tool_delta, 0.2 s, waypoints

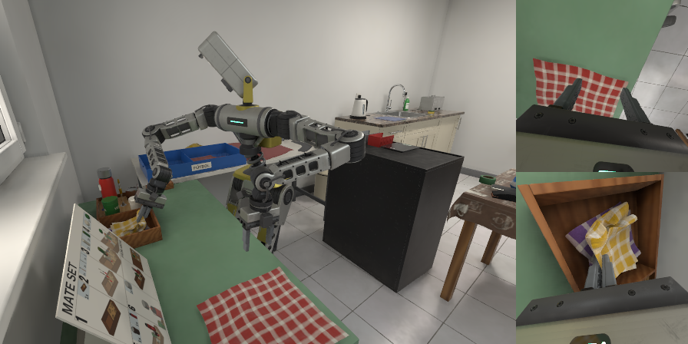R -481 538 888, -44 85 -28, -72 -52 -45, 4. L -4 474 644, -7 100 -5, 85 9 52, 70. Base. Camera 592, 0 35 94, 100 1 0

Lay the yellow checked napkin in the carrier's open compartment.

R500497501502500500503 L500500500 B500500500
